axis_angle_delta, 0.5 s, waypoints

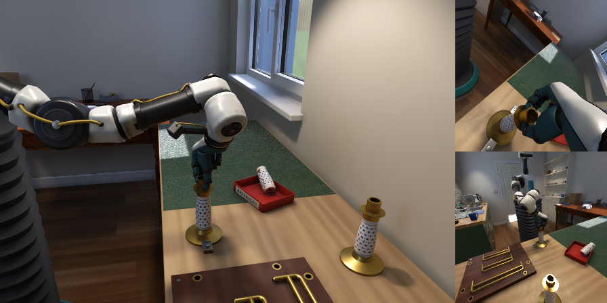R 544 -365 163, 0 0 -100, 14 99 0, 25, tips 15 25 124, 24 66 126, 6 66 126, -10 40 66, -21 39 59. Base. Camera 240 -1007 526, 47 80 -37, 87 -49 2

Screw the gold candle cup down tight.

position: -0.1 0.0 0.0; rotation: -0.01 0.00 -1.00 38.9; gripper: 0.6; thumb: 0.3 3.2 -1.2; index: -0.2 -1.6 -0.5; middle: -0.1 -1.7 -0.7; ring: 0.0 0.0 -0.6; little: 0.1 0.1 -0.4
base: 0.0 0.0 0.0
